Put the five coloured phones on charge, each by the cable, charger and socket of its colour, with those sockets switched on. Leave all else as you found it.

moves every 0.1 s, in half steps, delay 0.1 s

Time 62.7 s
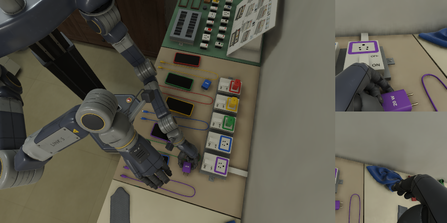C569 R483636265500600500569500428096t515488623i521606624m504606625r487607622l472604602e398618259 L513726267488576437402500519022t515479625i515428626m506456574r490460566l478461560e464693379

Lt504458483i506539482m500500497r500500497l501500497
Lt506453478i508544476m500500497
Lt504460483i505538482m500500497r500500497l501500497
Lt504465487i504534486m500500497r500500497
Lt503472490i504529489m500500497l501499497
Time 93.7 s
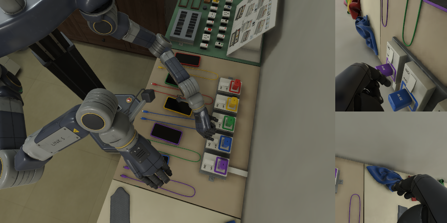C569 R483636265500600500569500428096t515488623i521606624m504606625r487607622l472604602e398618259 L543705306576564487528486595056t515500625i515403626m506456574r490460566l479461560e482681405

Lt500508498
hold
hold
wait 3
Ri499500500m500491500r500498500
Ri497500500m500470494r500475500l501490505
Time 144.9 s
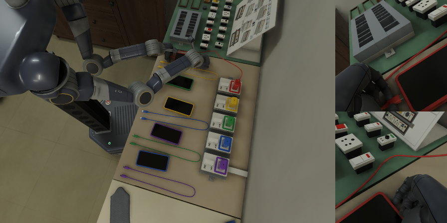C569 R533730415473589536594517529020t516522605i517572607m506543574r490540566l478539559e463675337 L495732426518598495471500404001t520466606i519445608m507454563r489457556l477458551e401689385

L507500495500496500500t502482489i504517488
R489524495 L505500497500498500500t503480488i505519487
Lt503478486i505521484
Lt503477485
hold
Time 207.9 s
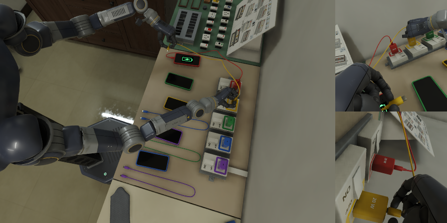C569 R575706342590539479528485595007t514531606i518564607m507544567r490541558l478541553e455681289 L494695412514591460407526527003t520467607i519445608m507454562r490457556l478458551e389668426

R498476504485498506500m499500506r500499504l500499503 Lt498488493
R501478502485498506500t502504500i500496500m499500505r500499507l501499505
R501484502487498506500
R498486501492498503500i500496500m500500502
R497490499496500501500i500495500
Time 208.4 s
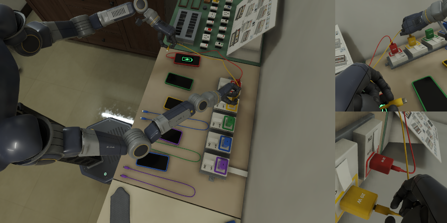C569 R575702343588540476527498596003t517534606i518561607m506543574r490540566l478539559e461676284 L494695413514591460407526527003t518467607i519445609m507454562r490457556l478458551e389668426

Rt500501500
Rt500501500i500495500
R497500499t500502500i501495500
Rt500502500i500495500
Rt500503500i500495500
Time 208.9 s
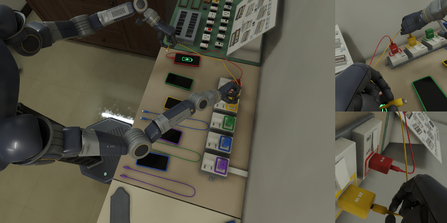C569 R575701343588540475527500596000t517536606i519555608m506543574r490540566l479539559e462675284 L494695413514591460407526527003t518467607i519445609m507454562r490457556l478458551e389668426

Rt500503500i500500499
Rt501504498i501495497r500500499
Rt502514491i503486490m500500497r500500497l500500498
Rt503521485i505478484l501500497
Rt503522484i505478483m500500497r500500497
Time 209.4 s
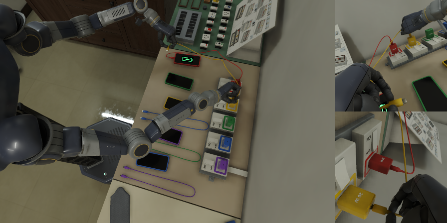C569 R575701344588540475527499596000t517540605i519552607m506543572r490540564l478539557e462675284 L494695413514591460407526527003t518467607i519445609m507454562r490457556l478458551e389668426

Rt504521485m500500497r500500497l501501498
Rt504521485i504481485m500500497l501501498
Rm500500497r500500497l500500498
Rt505522484i505480484m500500497l500500498
Rm500500497r500501497l500500498 Lt501489493i502513492
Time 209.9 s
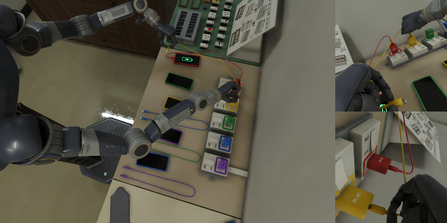C569 R575701344588540475527499596000t517541605i520550606m506543568r490540561l479540555e462675284 L494695413514591460407526527003t518467607i519445609m507454562r490457556l478458551e389668426

Rm500500497l500501498
Rt505522484m500500497r500501497l500501498
Rm500501498r500501498
Rm500501498l500501499
Rm500501499r500501499l500501499
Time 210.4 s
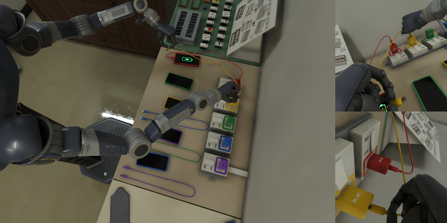C569 R575701344588540475527499596000t517541605i520550606m506544564r490541557l478541552e462675284 L494695413514591460407526527002t517466607i522445609m507454562r490457556l478458551e389668426

Rr500501499
Lt503489494i500513491
Rr499501499
hold
hold
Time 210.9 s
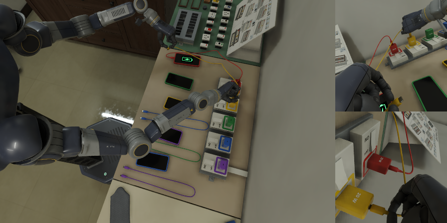C569 R575701344588540475527499596000t517541605i520550606m506545563r490543556l478542551e462675284 L494695413514591460407526527002t519467608i519445609m507454562r490457556l478458551e389668426

Li502512492
hold
hold
R499508496501500502500
R500510493502500503500
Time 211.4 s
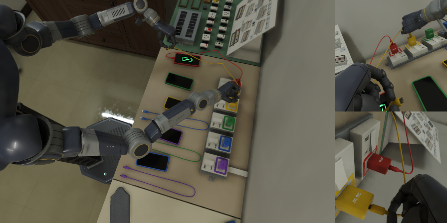C569 R575701344588540476527499596000t517541605i520550606m506545563r489543556l478542551e462675284 L494695413514591460407526527002t519467608i522446608m507454562r490457556l478458551e389668426

R502514492502500503500
R502520492503500505500
R502524489503500505500t505522484
R502526489502500506500
R502530489502500506500i505479483
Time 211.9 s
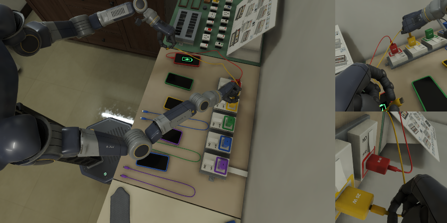C569 R576701344587544478526496596000t515542605i520550606m506545563r489543556l478542551e463673283 L493695413514591460407526527002t519467608i522446608m507454562r490457556l478458551e389668426

R502530489
Rt507521485
Rt509520486 Lt502488492i499512492
Ri504482485
hold
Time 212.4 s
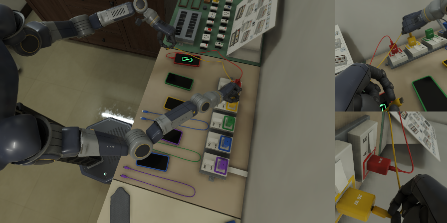C569 R576702344587545479526495596000t512545603i520546604m506545563r489543556l478542551e464673283 L493695413514591460407526527002t519467608i521446608m507454562r490457556l478458551e389668426

hold
hold
Ri504483487
hold
R498524487498502504500
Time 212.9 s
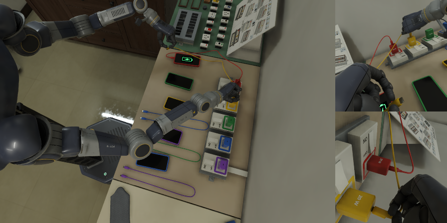C569 R576702344587545479526495596000t511546603i521545604m507545563r489543556l478542551e464673283 L493695413514591460407526527002t519467608i521446608m507454562r490457556l478458551e389668426

R498526487495502506500t510519487
R499528488491502508500
R501532487488502508500
R501536487488502508500
R501538487490502510500 Lt503488492i500511493
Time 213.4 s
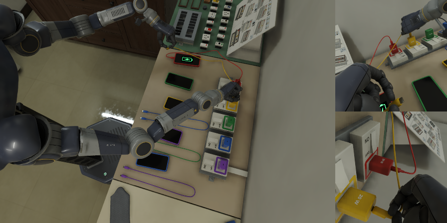C569 R577703344585547476526501596000t511546603i521545604m507545563r489543556l478542551e466670285 L493695413514591460407526527002t519467608i521446608m507454562r490457556l478458551e389668426

R500534486
R497532482493502505500
R497532482495502503500
hold
hold
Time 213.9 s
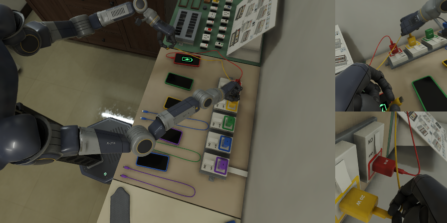C569 R577703345584548475526504596000t511546603i521545604m507545563r489543556l478542551e467668285 L493695413514591460407526527002t521467608i520446608m507454562r490457556l478458551e389668426

hold
R498528487t510517488i504485488
R498522490t508506496i501496496m500499503r500499503l501498502
R497514492t505491502i498513502m500499507r500499504l501498506
R497506495t504482504i497521504r501498508
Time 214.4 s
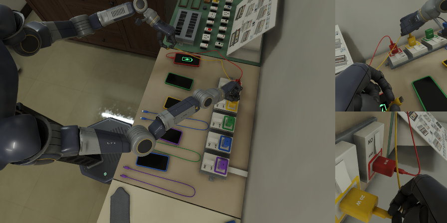C569 R577703344583549474527505596000t511546602i521546603m507544566r490542558l478540553e467668286 L494695413514591460407526527002t521467608i520446608m507454562r490457556l478458551e389668426

R496502498t505479506i497524505m500500505r500499505l500499504
R495500496t507480506i497520504r500500502
Rt509483503i498513501m500500505r500500502l500500502
Rt509487502
R498508490t505501499i501495498m500500502r500499502l501500502
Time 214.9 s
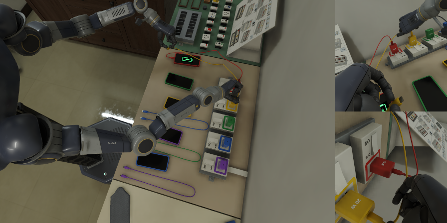C569 R576702346584548474527505596017t515526606i517573608m507543573r490541564l478539558e467668286 L494695413514591460407526527002t521467608i520446608m507454562r490457556l478458551e389668426

R498510490t503513496i503483494m500500498r500500499l501500499
R493508490t503522491i504476489m500500497r500500497l501500497
R487502495t504522491i504479489m500500497
R475494503t504514495i502489496m500500497r500500497
R464486511t503507499i500497502m500500497r500500497l501501498
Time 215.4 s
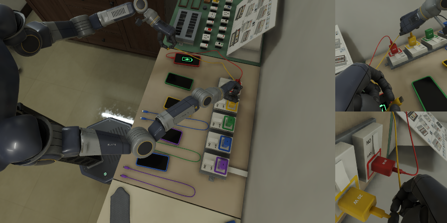C569 R575702344583549473527506596000t516540601i520554600m507544571r490540562l479540556e466669284 L494695412514591460407526527002t521467608i520446608m507454562r490457556l478458551e389668426

R463482513t503503500i500498502m500500497l500501498
R466480514t503501499i500500501m500500497r500501497l500500498
R470482513t503501498i500500501m500500497l500500498
Rt503504497i500499501m500500497r500501497l500501498
Rt503504498i499499502m500500497l500501498
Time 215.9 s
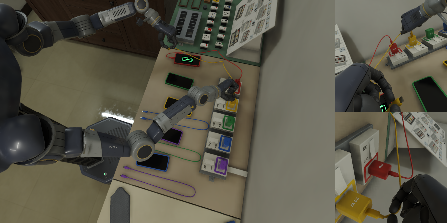C569 R570699345583549473527506596000t515538607i520553604m507544566r490541558l479541553e464673282 L494695412514591460407526527002t521467608i520446608m507454562r490457556l478458551e388668426

Ri499500502m500501498r499501499l500501499
Rm500500501r500501501l500500501
Ri500500501m500500503r500500503l501499502
Rt504505497m500500502r500500502
Rt503500498i499506502m500500502r500500502l500500502 L494502495502500499500
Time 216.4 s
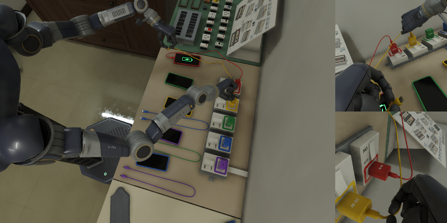C569 R570699345583549473527506596000t514537609i519552606m507544566r490542558l479541553e463673282 L494695412514591460407526527002t521467608i520446608m507454562r490457556l478458551e388668426

Rt503491499i498515502m500498504r500500502l500500502 L492508488503500501500
Rt502483498i497521501m500497505r500497504l500499505 L488516479507502503500
Rt502483497i497519500m499500507r500497504 L484524470509502503500e492508498
Rt501486497i498513499r500498504l500499504 L480532460511500505500e486512497
Rt500495499i499504500 L478538454513502505500
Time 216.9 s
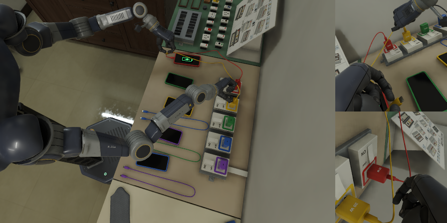C569 R569699347583549474527506596022t516521607i516574608m506542573r490539563l478539558e463674282 L491700407512593465407522529002t521467608i520446608m507454562r490457556l478458551e386670426

Rt500500499i500499500 L480542450513502505500
Rt500502500i500498500r500501501 L480542450513502505500
Rt500501500 L479540449513502505500
Rr500501501 L477538450513502505500
L476536448513502505500
